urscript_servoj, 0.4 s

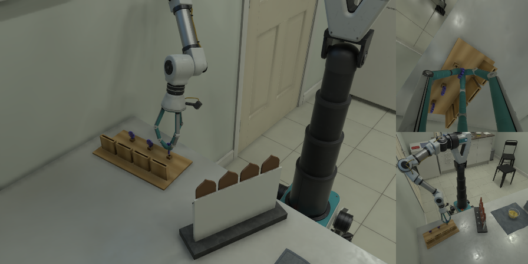R joints 68 75 -123 111 36 -36 67, 429 -420 830, 26 1 -97, 97 4 26, 3, tips 0 -10 199, 4 5 198, -5 5 198. Torso joints 542. Base. Camera 1206 256 1682, -65 -46 -61, -57 82 -1
servoj([1.1826, 1.3003, -2.1527, 1.9407, 0.6212, -0.6309, 1.1678])
rq_move(251)
set_thumb([0.000, -0.010, 0.199])
set_index([0.004, 0.005, 0.198])
set_middle([-0.005, 0.005, 0.198])
set_torso([0.542])
set_base([0.000, 0.000, 0.0000])

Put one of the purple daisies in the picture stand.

servoj([1.2909, 1.1705, -2.0806, 1.9993, 0.8544, -0.7567, 0.7785])
rq_move(255)
set_thumb([0.000, 0.001, 0.195])
set_index([-0.006, -0.003, 0.193])
set_middle([0.003, -0.002, 0.194])
set_torso([0.543])
set_base([0.000, 0.000, 0.0002])
